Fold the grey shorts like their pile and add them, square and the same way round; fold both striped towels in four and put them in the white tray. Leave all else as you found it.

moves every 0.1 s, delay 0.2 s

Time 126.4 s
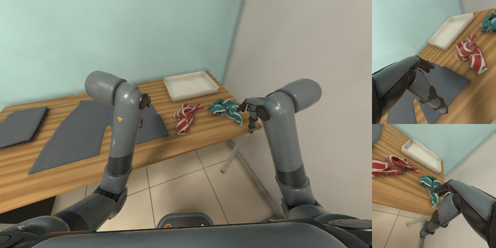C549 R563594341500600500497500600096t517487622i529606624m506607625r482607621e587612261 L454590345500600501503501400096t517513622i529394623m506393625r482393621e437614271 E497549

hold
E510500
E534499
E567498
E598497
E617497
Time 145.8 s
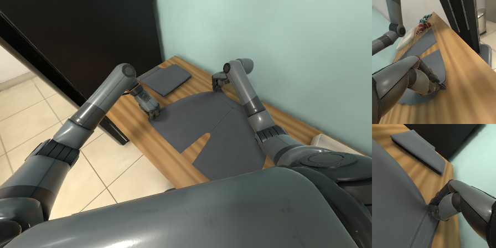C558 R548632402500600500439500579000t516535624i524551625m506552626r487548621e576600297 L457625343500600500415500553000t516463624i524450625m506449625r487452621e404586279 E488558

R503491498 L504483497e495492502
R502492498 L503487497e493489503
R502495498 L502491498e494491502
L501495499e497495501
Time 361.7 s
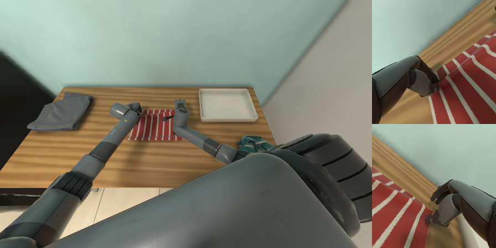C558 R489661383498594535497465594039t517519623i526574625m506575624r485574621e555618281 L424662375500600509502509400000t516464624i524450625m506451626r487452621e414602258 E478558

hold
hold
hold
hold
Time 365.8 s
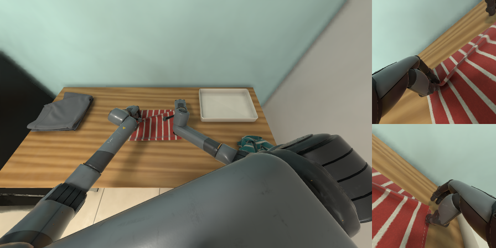C558 R489661383498594535497465594039t517519623i526574625m506575624r485574621e555618281 L424662369500599514502514401000t515463623i524451625m506451625r487452621e411605250 E478558

L500499507506500500500
L500499508505500500500
L500502507504500500500
L500503506503500500500
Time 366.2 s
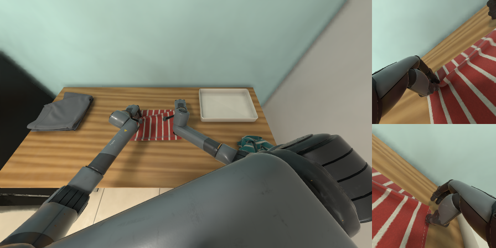C558 R489661383498594535497465594039t517519623i526574625m506575624r485574621e555618281 L424661372500597522502522403000t514463623i524451625m506451625r487452621e413606250 E478558

L500502503
hold
hold
L500500500
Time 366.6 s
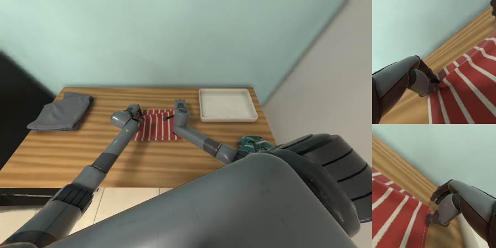C558 R489661383498594535497465594039t517519623i526574625m506575624r485574621e555618281 L424662374500597525502525403000t514463623i524451625m506451625r487452621e414606251 E478558

hold
L500499501t507465482i498521489m500511493r500498500
L500499502t504483493i500504497m500498498r499489501
L500499502t503506499i501485500m500485500r499484501
L500499503t502515501i502479500m500481500r498481501
L500499503t502519501i502479499m500481499r499488499
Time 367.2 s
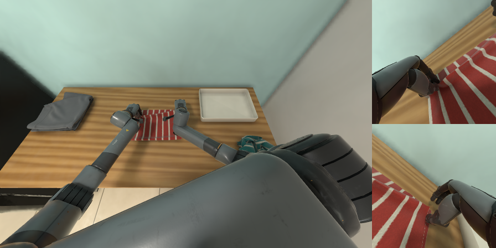C558 R489661383498594535497465594039t517519623i526574625m506575624r485574621e555618281 L424662374500597525502525403000t515462623i524450625m506450625r487450621e415606251 E478558

L500499503t500514501i501487500m500489500r499491499
L500499503t500505500i500496500
L500499503
L500499503t500499500i500502500m500501500
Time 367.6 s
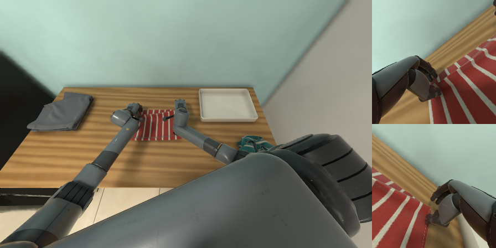C558 R489661383498594535497465594039t517519623i526574625m506575624r485574621e555618281 L424662376500597525502525403032t517477623i526428624m506429624r486432621e415606252 E478558

L500499503i500501500m500501500
L500499503
hold
hold
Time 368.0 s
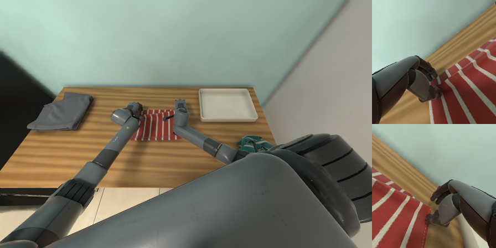C558 R489661383498594535497465594039t517519623i526574625m506575624r485574621e555618281 L424661377500597525502525403032t517478623i526429624m506429625r485429621e415605254 E478558

hold
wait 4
L499499500499500500500
L499497500498500500500
L499494500496500500500
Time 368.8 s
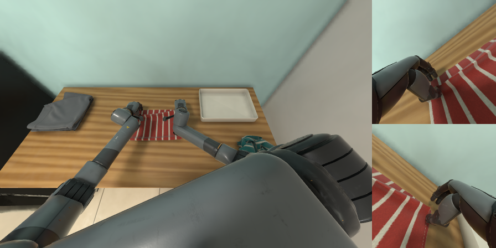C558 R489661383498594535497465594039t517519623i526574625m506575624r485574621e555618281 L424661377500597525502525403032t517478623i526429624m506429625r485429621e415605254 E478558

L499493499494500500500
L499493499492500500500
L498494498491500500500
L499495498492500500500
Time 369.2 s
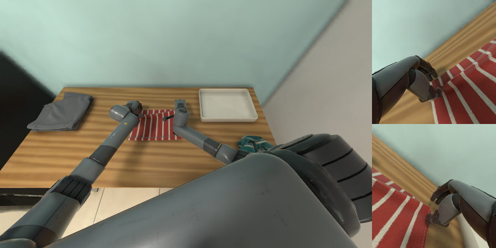C558 R489661383498594535497465594039t517519623i526574625m506575624r485574621e555618281 L423659377500599516502516401032t517477623i526429624m506429625r485429621e413602257 E478558

L499498497492500500500
L499499496492500500500
L499500495491500499500
L499500495491500499500
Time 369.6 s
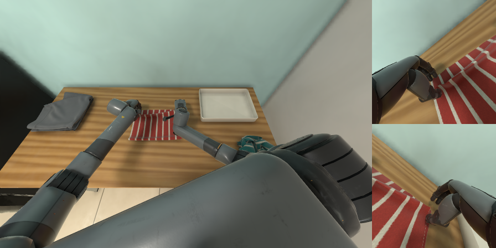C558 R489661383498594535497465594039t517519623i526574625m506575624r485574621e555618281 L423658375500600505502505400032t517477623i526429624m506429625r485429621e412599260 E478558

L500500495491500500500
L500500496492500500500
L500501496492500500500
L500503494493500500500
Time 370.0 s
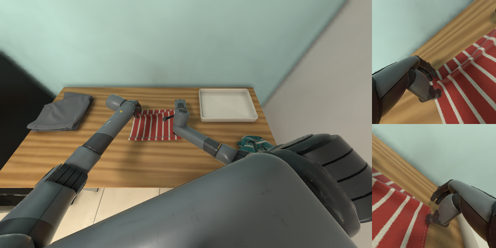C558 R489661383498594535497465594039t517519623i526574625m506575624r485574621e555618281 L423658372500600491502491400032t517477623i526429624m506429625r485429621e412596264 E478558

L500505493495500500500
L500505493497500500500
L500505493e496500496
L500503495
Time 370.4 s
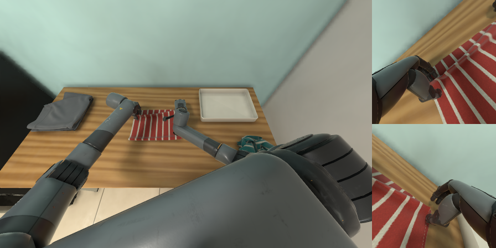C558 R489661383498594535497465594039t517519623i526574625m506575624r485574621e555618281 L423660370500599483502483401032t517477623i526429624m506429625r485429621e412595265 E478558

L500501498
hold
hold
R500494501497499500500
R500488503494498501500
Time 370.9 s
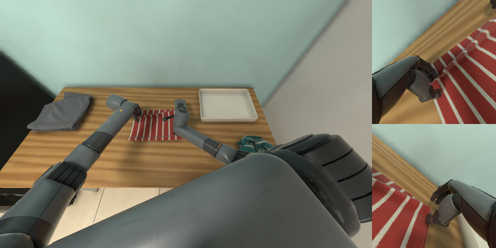C558 R489661383498594535497465594039t517519623i526574625m506575624r485574621e555618281 L423661368500598483502483402032t517477623i526429624m506429625r485429621e411595264 E478558

R500482505491496502500
R500479506487495502500
R499483508485495503500
R497490510484495503500
